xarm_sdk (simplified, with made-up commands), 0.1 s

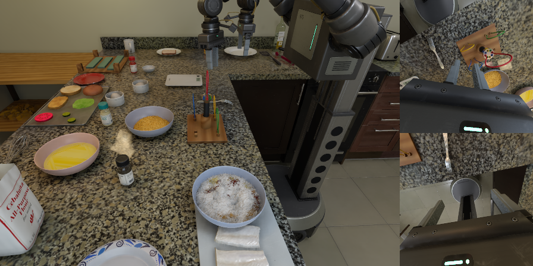R 375 -95 254, 0 0 -100, 0 -100 0, 110. L 549 123 257, -8 7 -99, 64 77 0, 30. Camera 681 1016 559, -8 -81 -58, -100 9 1
right.set_servo_cartesian([375.0, -95.3, 254.3, 180.0, 0.1, 0.0])
right.set_gripper_position(850)
left.set_servo_cartesian([548.9, 123.0, 256.7, 179.9, -6.2, 140.0])
left.set_gripper_position(230)

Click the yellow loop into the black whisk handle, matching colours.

right.set_servo_cartesian([375.1, -94.8, 254.5, 180.0, 0.0, 0.0])
left.set_servo_cartesian([542.5, 117.3, 240.4, 179.9, -6.2, 119.9])
